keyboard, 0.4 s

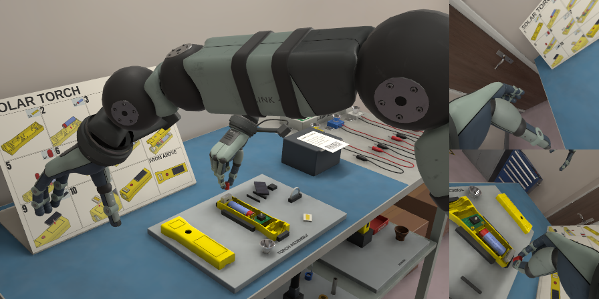R 23 535 968, 0 100 -1, -73 -1 -68, 1, tips 13 31 104, 13 51 105, 5 38 53, -8 35 48. L -176 360 563, 0 100 0, 93 0 -38, 81, tips 13 10 103, 18 -89 104, 3 -89 105, -11 -90 102. Base. Camera 602, 1 43 90, 100 -3 0

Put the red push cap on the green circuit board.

R> d46 r4 s53 k1 e8 j1 x1 ring 0 1 -1
